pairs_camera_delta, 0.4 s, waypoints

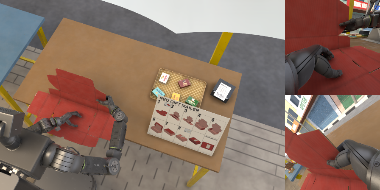R -268 23 1773, -96 -17 22, 27 -76 60, 3, tips 13 29 105, 18 43 106, 4 46 105, -11 49 102, -23 45 91. L -409 165 1823, 69 41 59, -36 91 -21, 47, tips 17 -11 105, 17 -70 105, 4 -71 105, -9 -72 102, -22 -73 91. Base. Camera 2533, 4 -45 -89

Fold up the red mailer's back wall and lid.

R: position x=+81 y=+12 z=+2 rotation rx=-3.4 ry=-1.5 rz=+1.2 grip=+38 thumb thumb_x=+0 thumb_y=-17 thumb_z=-1 index index_x=-1 index_y=+23 index_z=-1 middle middle_x=+0 middle_y=+19 middle_z=+0 ring ring_x=+0 ring_y=+18 ring_z=+1 little little_x=-1 little_y=+19 little_z=+1 | L: position x=+0 y=+2 z=+5 rotation rx=-0.1 ry=-0.4 rz=+0.0 grip=+2 thumb thumb_x=-4 thumb_y=+1 thumb_z=-1 index index_x=+0 index_y=+0 index_z=+0 middle middle_x=+0 middle_y=+1 middle_z=+0 ring ring_x=-2 ring_y=+1 ring_z=+0 little little_x=-1 little_y=+0 little_z=+0 | base forward=+0 left=+0 turn_left=+0.0
